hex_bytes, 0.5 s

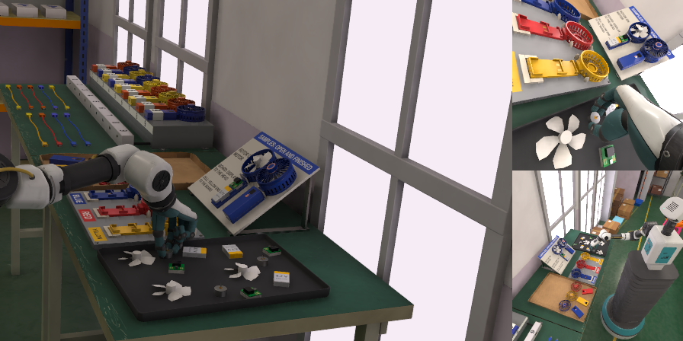R -133 624 1484, 0 100 0, 46 0 89, 19, tips 15 30 124, 24 64 125, 7 64 125, -10 40 65, -21 39 58. Base. Camera 645, 3 28 96, 100 -9 0

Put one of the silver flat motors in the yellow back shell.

93CA6C5AA7EC7E981CF537F88008027F87E17FE8047F37F58017FF7CC7FF80E7D6800800800
